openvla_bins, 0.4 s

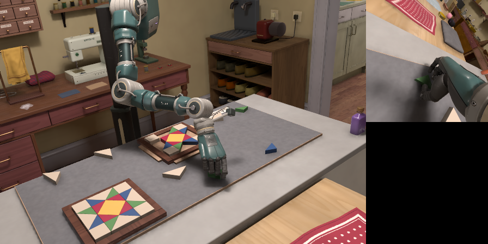R 115 169 1130, 9 90 43, 26 39 -88, 22, tips 17 21 107, 17 73 108, 7 44 74, -10 40 66, -21 39 59. Base. Camera 664, -9 -90 -42

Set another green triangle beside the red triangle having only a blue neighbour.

129 130 129 128 128 128 47 128 132 128 128 124 128 128 128 128 128 128 128 128 128 128 128 128 128
